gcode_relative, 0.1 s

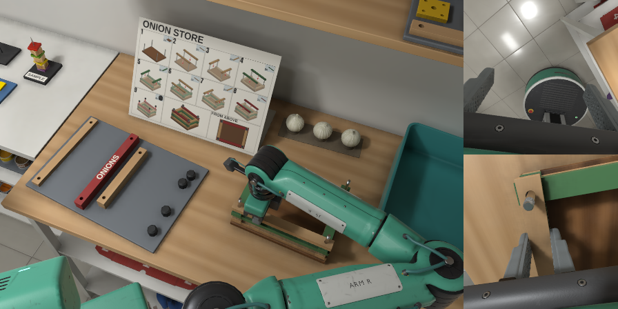R 321 -471 85, 0 0 -100, 66 -75 0, 23. L 645 251 211, 0 0 -100, 0 -100 0, 110. Base. Camera -114 -180 1060, 52 -25 -81, -40 -91 2

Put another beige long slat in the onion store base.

T1 G91 G1 X0.2 Y0.2 Z-0.8 A0.0 B0.4 C0.0 S36.0
